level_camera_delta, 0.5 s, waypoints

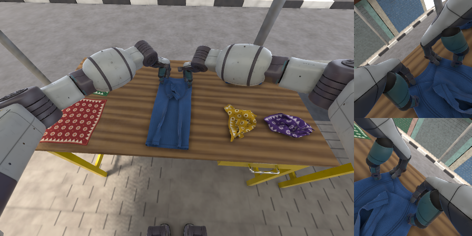R 67 578 655, 0 100 -1, -19 1 98, 35, tips 21 30 153, 30 86 154, 6 86 154. L -77 570 679, 0 100 0, -37 0 -93, 36, tips 21 -30 153, 30 -86 154, 6 -86 154. Base. Head 0 56. Camera 1406, 0 83 56, 100 0 0

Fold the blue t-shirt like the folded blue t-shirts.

R500503500500500500499t500500500 L500504500500499500499t500500500i500500500m500500500 B500500500 E501500
